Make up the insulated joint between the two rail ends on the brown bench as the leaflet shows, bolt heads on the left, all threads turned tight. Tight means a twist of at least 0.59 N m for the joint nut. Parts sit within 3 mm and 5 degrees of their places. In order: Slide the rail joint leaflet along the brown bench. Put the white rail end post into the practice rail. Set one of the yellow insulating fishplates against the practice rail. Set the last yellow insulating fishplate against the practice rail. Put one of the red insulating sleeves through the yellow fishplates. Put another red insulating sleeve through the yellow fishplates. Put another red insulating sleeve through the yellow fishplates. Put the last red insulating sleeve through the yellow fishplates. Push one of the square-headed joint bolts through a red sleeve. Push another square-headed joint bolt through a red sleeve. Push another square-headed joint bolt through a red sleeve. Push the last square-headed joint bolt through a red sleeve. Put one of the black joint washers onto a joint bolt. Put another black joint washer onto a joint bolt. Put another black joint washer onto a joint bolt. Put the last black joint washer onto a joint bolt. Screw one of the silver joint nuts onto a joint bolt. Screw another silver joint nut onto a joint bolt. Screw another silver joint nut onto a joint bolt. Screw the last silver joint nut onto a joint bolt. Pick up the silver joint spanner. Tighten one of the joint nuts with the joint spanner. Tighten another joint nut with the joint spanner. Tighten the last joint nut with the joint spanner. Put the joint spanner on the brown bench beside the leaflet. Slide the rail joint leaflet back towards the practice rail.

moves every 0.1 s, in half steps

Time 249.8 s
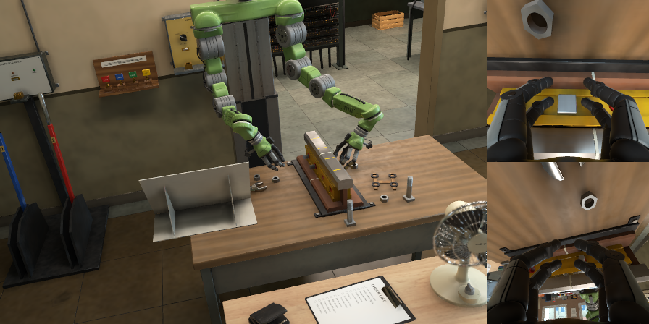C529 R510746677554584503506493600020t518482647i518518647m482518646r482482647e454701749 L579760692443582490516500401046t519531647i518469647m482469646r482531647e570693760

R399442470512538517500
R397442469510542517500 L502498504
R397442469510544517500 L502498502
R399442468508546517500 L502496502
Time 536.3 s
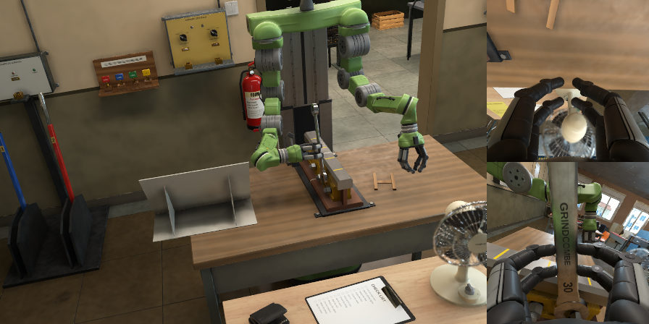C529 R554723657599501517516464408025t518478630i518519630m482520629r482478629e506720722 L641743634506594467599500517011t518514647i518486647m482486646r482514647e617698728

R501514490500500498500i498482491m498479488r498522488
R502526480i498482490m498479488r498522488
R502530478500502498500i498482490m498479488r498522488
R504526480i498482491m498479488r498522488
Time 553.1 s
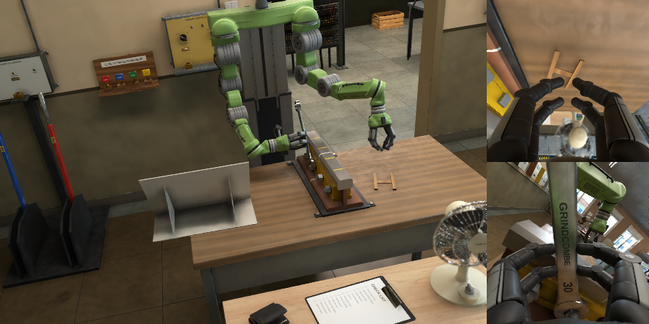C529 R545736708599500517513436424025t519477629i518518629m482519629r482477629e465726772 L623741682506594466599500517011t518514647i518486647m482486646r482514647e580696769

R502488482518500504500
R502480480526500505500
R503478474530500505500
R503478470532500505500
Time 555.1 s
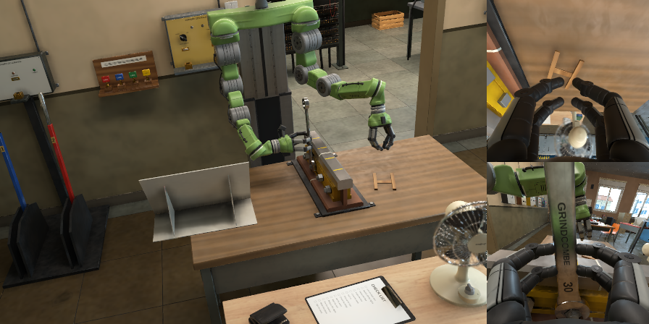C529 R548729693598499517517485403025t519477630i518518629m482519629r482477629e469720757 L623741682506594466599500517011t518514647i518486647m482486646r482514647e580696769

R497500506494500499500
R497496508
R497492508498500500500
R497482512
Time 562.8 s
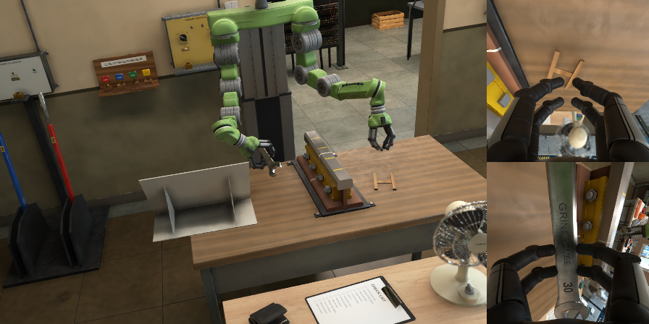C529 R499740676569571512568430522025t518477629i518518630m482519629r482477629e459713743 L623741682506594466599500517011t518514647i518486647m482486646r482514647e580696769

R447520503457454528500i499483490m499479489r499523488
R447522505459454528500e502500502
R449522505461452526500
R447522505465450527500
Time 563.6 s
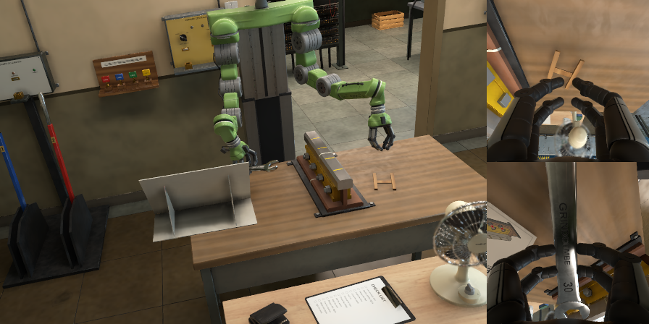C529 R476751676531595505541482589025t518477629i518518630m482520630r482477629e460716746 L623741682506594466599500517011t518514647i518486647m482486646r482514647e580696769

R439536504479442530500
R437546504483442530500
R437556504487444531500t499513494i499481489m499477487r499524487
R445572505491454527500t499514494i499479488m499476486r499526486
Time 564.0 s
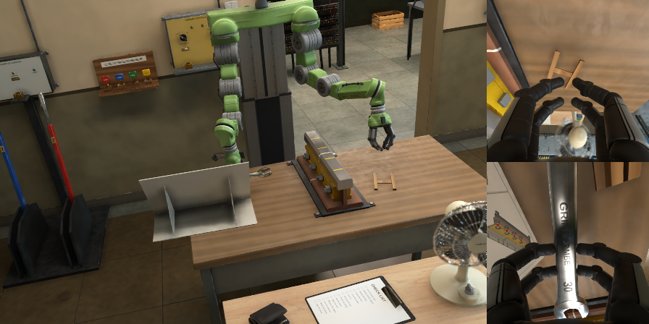C529 R463761676509600502503498600025t519478629i518519630m482519630r482477629e460723748 L623741682506594466599500517011t518514647i518486647m482486646r482514647e580696769

R455580504494466521500t499514493i499478487m499475485r499526485
R474568501497480514500i499479488m499476486r499525486
R490548501i499480488m499477487r499524487
R500522502t501513493i499481489m499478487r499523488
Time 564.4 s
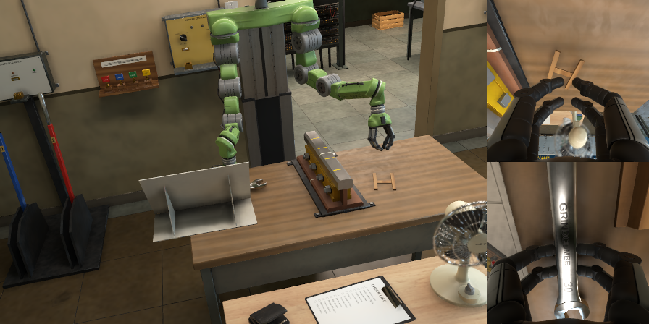C529 R456776676499600501486499599025t518478629i518518630m482520630r482478629e460725752 L622741682506594466599500517011t518514647i518486647m482486646r482514647e580696769

Ri499481489m499478487r499523488
R500496502i499481489m499478487r499523488
Ri499481489m499478487r499523488
R500496502498500500500t499513494i499480488m499477486r499524487
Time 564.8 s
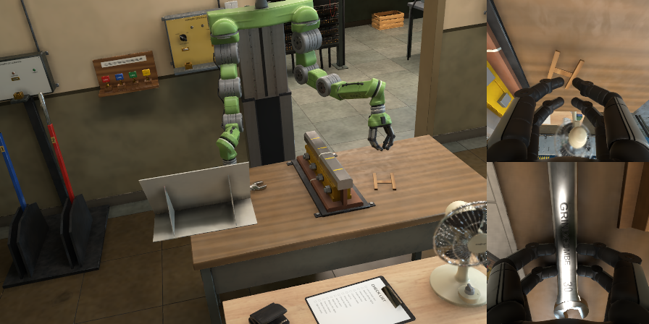C529 R456777676499600500487500599025t520478629i518519630m482520630r482478629e460726753 L623741682506594466599500517011t518514647i518486647m482486646r482514647e580696769

hold
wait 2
Ri499481489m499478487r499523488
hold
R502496502t500512494i499482490m499479488r499522489
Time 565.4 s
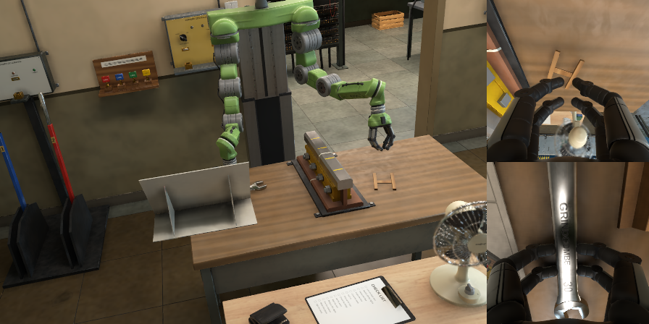C529 R456777676499600499487500599025t518478630i518519630m482520630r482478629e460726753 L623741682506594466599500517011t518514647i518486647m482486646r482514647e580696769

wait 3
R500498502t500506497i499490495m499489495r499512495
Rt499500500i500499500m500499500r500501500
Rt500499500i500501500m500501500r500499500
Rt500499500i500501500
Rt500498499i500501499m500501499r500499499
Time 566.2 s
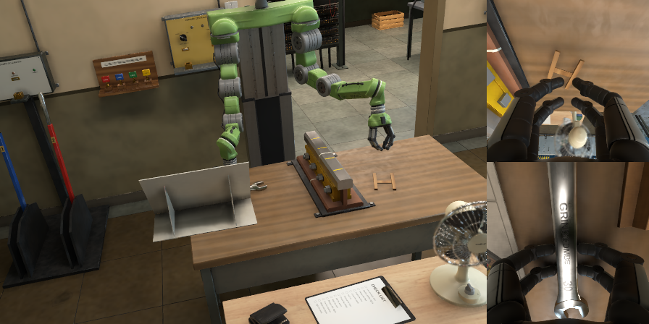C529 R456777676499600499487500599030t518475630i518521631m482522630r482475630e460726753 L623741682506594466599500517011t518514647i518486647m482486646r482514647e580696769

Rt500498499i500502499m500502499r500498499
Rt500492501i500511500m500510500r500492501
Rt500494501r500492502
Rr500496501
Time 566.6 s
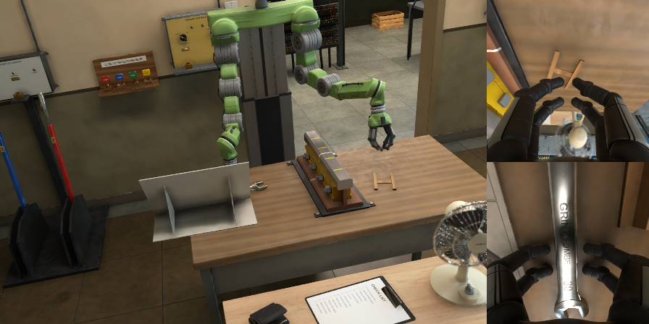C529 R456777676499600499487500599045t518469631i518530630m482530630r482468631e460726753 L623741682506594466599500517011t518514647i518486647m482486646r482514647e580696769

Ri500503500
Rm500501500
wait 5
R500488502
R500470502500500498500
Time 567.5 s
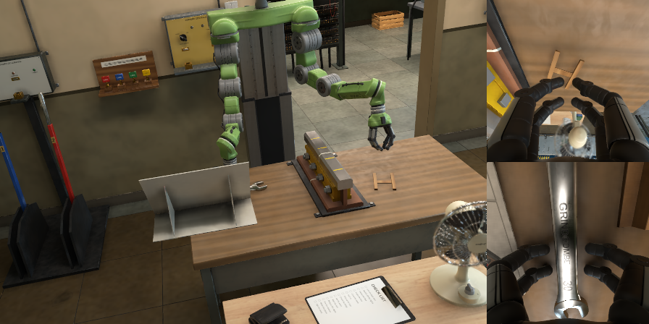C529 R456776676499600499487500599047t518468630i518531630m482532630r482468631e460726753 L623741682506594466599500517011t518514647i518486647m482486646r482514647e580696769

R498454502
R498448502
R498448502
R500454502
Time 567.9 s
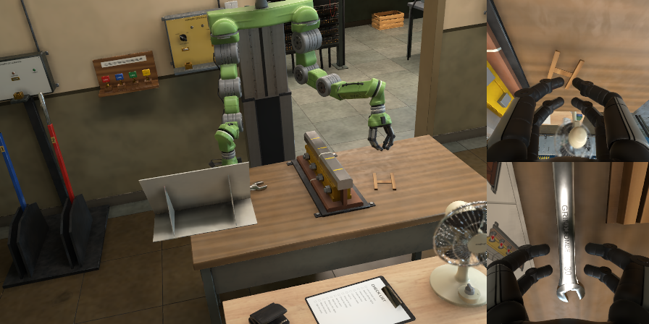C529 R456766676500600499486501599047t518468630i518532630m482532630r482468631e460725751 L623741682506594466599500517011t518514647i518486647m482486646r482514647e580696769

R500466500
hold
hold
hold
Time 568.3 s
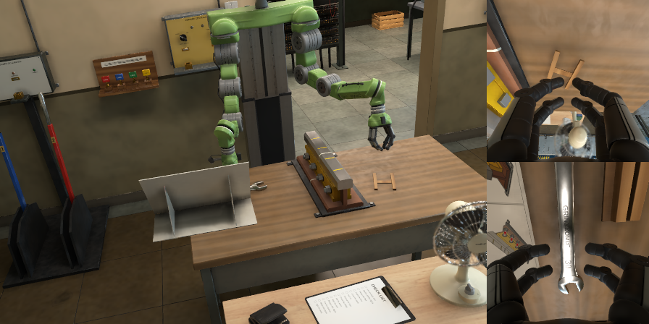C529 R456762676499600499487500599047t518468630i518532630m482532630r482468631e460724750 L623741682506594466599500517011t518514647i518486647m482486646r482514647e580696769

Rt500499502i500502502m500502502r500498501
Rt500490510i500511510m500511510r500489509
Rt500479515i500526516m500526516r500474516
Rt500465513i500531514m500531514r500469514
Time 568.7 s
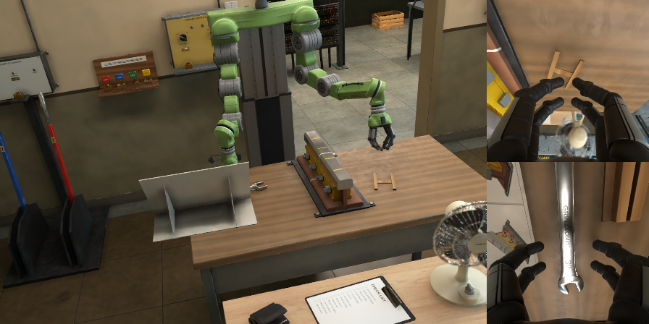C529 R456762676500600500487500599083t518452644i518551644m482551644r482449644e460724750 L623741682506594466599500517011t518514647i518486647m482486646r482514647e580696769

Rt500472506i500525506m500525506r500475506
Rt500483500i500517500m500517500r500483500
Rt500492499
hold
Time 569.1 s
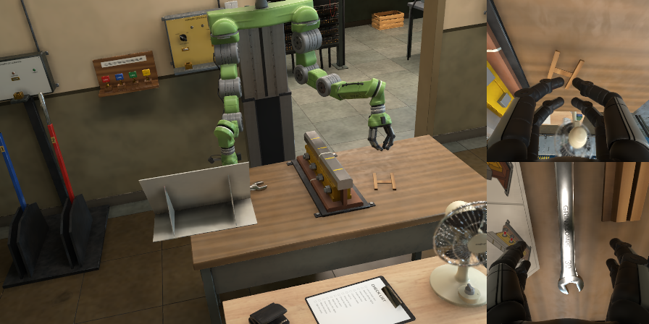C529 R456762676500600500487500599126t518427647i518574646m482574646r482426646e460724750 L623741682506594466599500517011t518514647i518486647m482486646r482514647e580696769

Ri500501500m500501500
hold
R498492502t500509500i500493500m500493500r500506500
R498482500t500513500i500488500m500487500r500512500
R501472494t500511500i500488500m500488500r500512500
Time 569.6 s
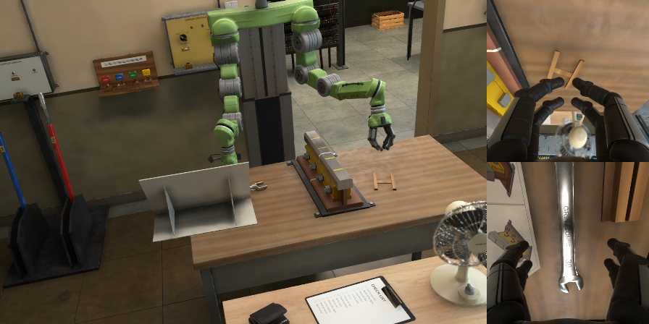C529 R456761676500600499487500599117t518434647i518567647m482567647r482433647e460723749 L623741682506594466599500517011t518514647i518486647m482486646r482514647e580696769

R501464486t500508500i500488500m500488500r500511500
R500458478t500506500i500488500m500488500r500512500
R501452472t500505500i500488500m500488500r500512500
R501450470t500505500i500488500m500488500r500512500
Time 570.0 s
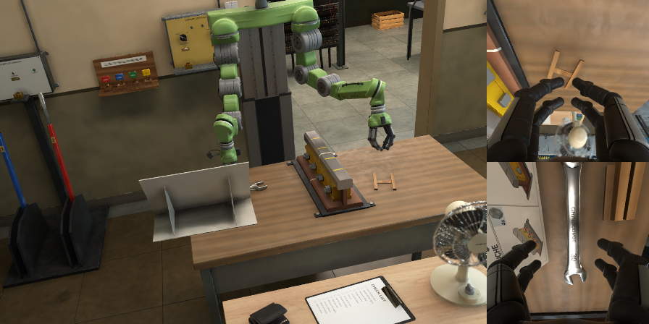C529 R457753671500600500487500599092t518444647i518552647m482552647r482448647e460719743 L623741682506594466599500517011t518514647i518486647m482486646r482514647e580696769

R501450470500502500500t500506500i500488500m500488500r500512500
R501448470t500508500i500488500m500488500r500512500
R501448470t500509500i500488500m500488500r500512500
R501448470t500509500i500488500m500488500r500512500
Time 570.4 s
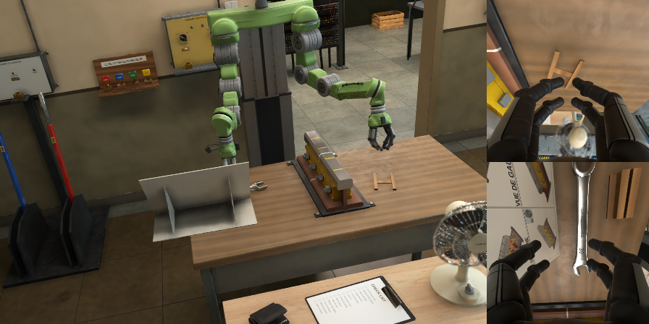C529 R457743665500600500487500599069t518453647i518537647m482537647r482462647e460708737 L623741682506594466599500517011t518514647i518486647m482486646r482514647e580696769

R501450470t500509500i500488500m500488500r500512500
R501450470t500510500i500495500m500495500r500505500
R501448468t500512500i500495500m500495500r500505500
R501448468t500512500r500504500
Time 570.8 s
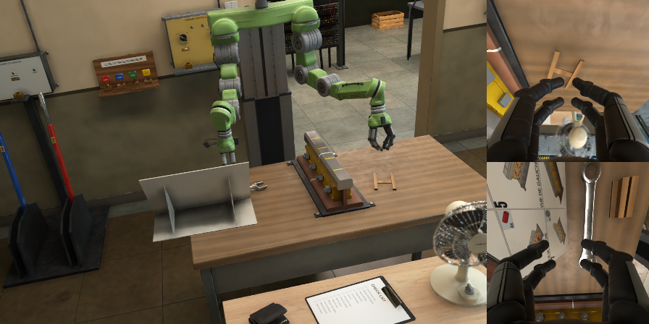C529 R457733658500600500487500599046t518466647i518528647m482528647r482472647e460698730 L623741682506594466599500517011t518514647i518486647m482486646r482514647e580696769

R501448470t500504498i500492498m500492498r500508498
R501448470t500514495i500477492m500477492r500524492
R501448470t500503500i500498500m500498500r500502500
R501448470500500498500t500511498i500491497m500491497r500510497
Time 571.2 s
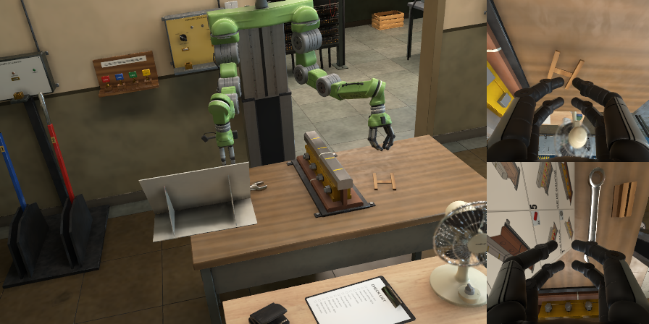C529 R457723651500600500487500599019t518478644i518513643m482513643r482487643e460688723 L623741682506594466599500517011t518514647i518486647m482486646r482514647e580696769

R501450470t500497502i500512504m500512504r500488504
R501450470
R501450470
R501448472
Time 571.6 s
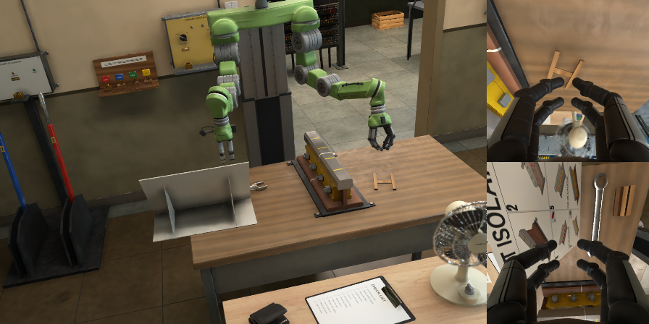C529 R458713644500600501487499599032t518476646i518523647m482523646r482477647e460677716 L623741682506594466599500517011t518514647i518486647m482486646r482514647e580696769

R501448472r500498500
R501448472m500501500
R501450470
R501454474
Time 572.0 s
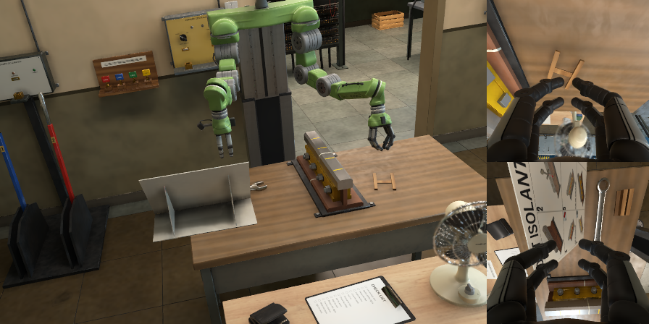C529 R458703637500600501487499599033t518475646i518525647m482525647r482475647e460666710 L623741682506594466599500517011t518514647i518486647m482486646r482514647e580696769

R500460478
R500466484
R499472488
R501482494
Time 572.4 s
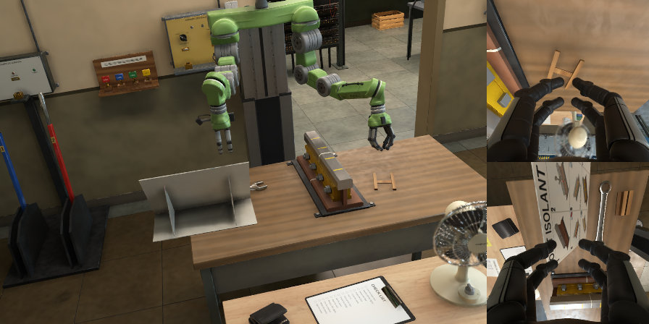C529 R458696633500600501487499599033t518475646i518525647m482525647r482475647e460658706 L623741682506594466599500517011t518514647i518486647m482486646r482514647e580696769

R500490500
hold
hold
hold
hold
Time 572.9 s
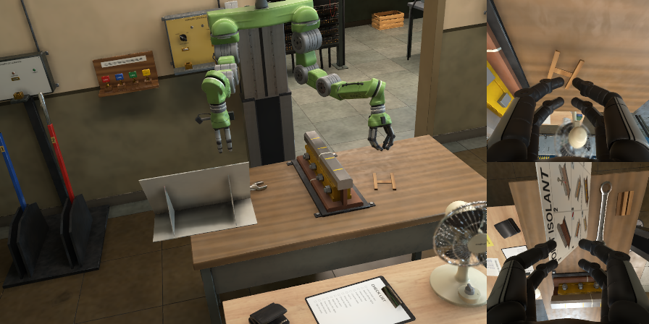C529 R458695632500600500487500599033t518475646i518525647m482525647r482475647e460657705 L623741682506594466599500517011t518514647i518486647m482486646r482514647e580696769

hold
R499498506
hold
hold
R499498506
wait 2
B507500501
B517501502
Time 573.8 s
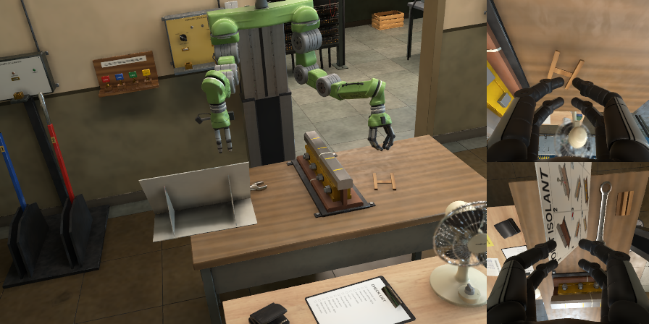C529 R458695632500600500487500599033t518475646i518525647m482525647r482475647e460657705 L623741682506594466599500517011t518514647i518486647m482486646r482514647e580696768

B524501503
B523501502
B514501501
hold
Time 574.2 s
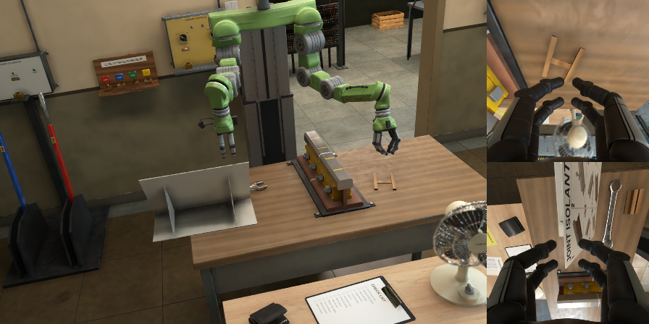C529 R462696621500600501487499599033t518475646i518525647m482525647r482475647e462657696 L626742672506594467598500517011t518514647i518486647m482486646r482514647e582696760

hold
hold
R496496516
hold
